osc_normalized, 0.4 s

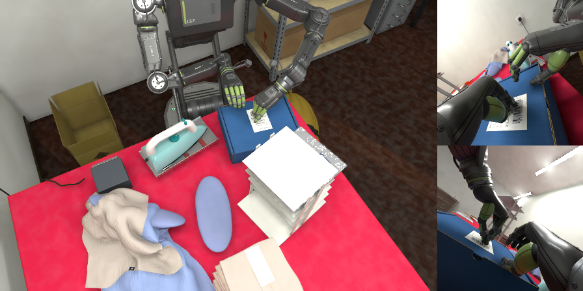R 460 75 105, 82 0 -57, 57 0 82, 28, tips 15 26 124, 21 69 126, 4 69 125, -12 69 122, -28 72 109. L 506 129 92, 11 -30 -95, -33 89 -32, 0, tips 12 -45 122, 22 -47 125, 3 -51 125, -12 -51 122, -28 -90 109. Base. Camera 1316 -208 1309, -49 11 -86, 24 97 -1

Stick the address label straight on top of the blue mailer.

[0.002, -0.001, 0.005, 0.000, 0.000, 0.000, 0.02, -0.002, 0.000, 0.006, 0.000, 0.000, 0.000, 0.000, 0.000, 0.000, 0.000, 0.000, 0.000, 0.000, 0.000, 0.000, -0.010, 0.000, -0.001, 0.000, 0.000, 0.000, 1.00, 0.000, -0.006, -0.003, -0.003, 0.010, -0.001, 0.002, 0.004, -0.006, 0.000, 0.000, 0.000, 0.000, 0.000, 0.000, 0.000, 0.000, 0.000]
